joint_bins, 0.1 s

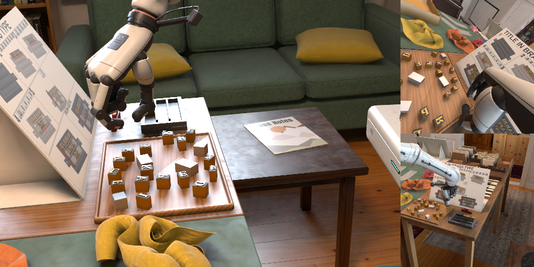R joints 12 27 97 32 50 -99, 685 -10 55, -1 -2 -100, 72 69 -2, 10, tips 24 44 155, 25 89 156, 9 62 105, -14 57 94, -31 55 85. Torso joints 431. Camera 503 997 474, 4 -91 -40, -100 -2 -5

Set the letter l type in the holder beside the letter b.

122 133 121 126 137 118 19 128 128 128 128 128 128 128 128 128 128 128 128 128 128 128 128
